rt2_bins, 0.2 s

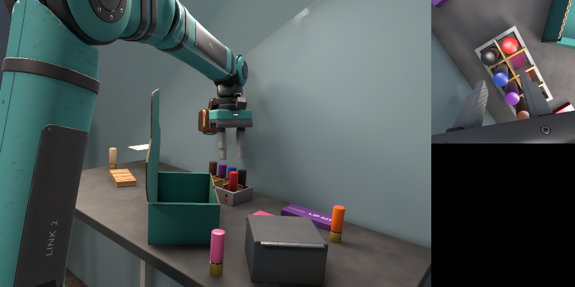R 703 162 120, -6 -16 -98, -94 33 1, 42. Base. Camera -28 -395 329, 75 63 -19, 65 -76 6

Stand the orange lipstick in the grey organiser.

0 122 93 131 132 126 116 157 128 128 128
